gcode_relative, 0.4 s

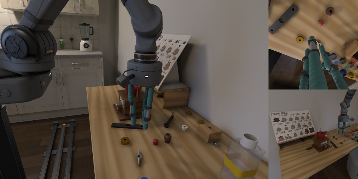R 469 -237 105, 0 0 -100, 96 -28 0, 34. Base. Camera 301 -635 381, 31 88 -36, 95 -32 4

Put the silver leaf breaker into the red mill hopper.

G91 G1 X-17.5 Y-50.3 Z-50.4 A0.3 B0.0 C-5.3 S34.3
